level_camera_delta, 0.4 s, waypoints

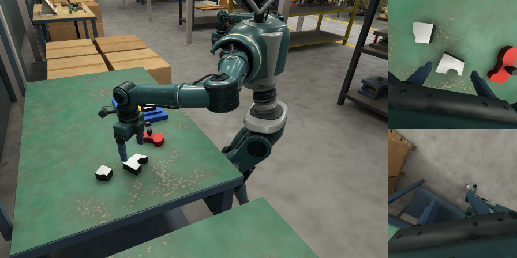R 169 494 1644, 1 100 1, 97 0 -26, 70. L -202 557 742, -2 100 0, 37 0 93, 93. Base. Camera 632, 1 54 84, 100 -1 0

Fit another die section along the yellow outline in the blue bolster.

R500500500 L500511497500499500500 B500500500
